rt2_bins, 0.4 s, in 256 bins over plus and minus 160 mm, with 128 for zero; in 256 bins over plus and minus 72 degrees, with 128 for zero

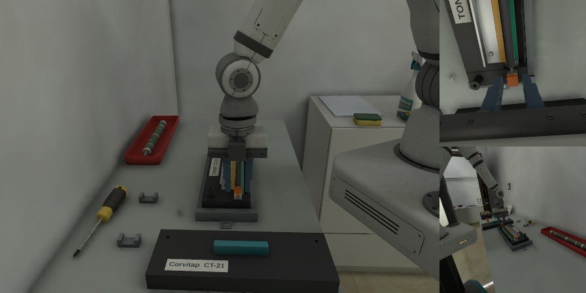R 178 417 72, 0 0 -100, -46 -89 1, 28. Base. Camera -323 661 422, 84 -35 -43, -39 -92 -2

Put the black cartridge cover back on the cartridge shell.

0 105 138 143 128 128 94 183 128 128 128
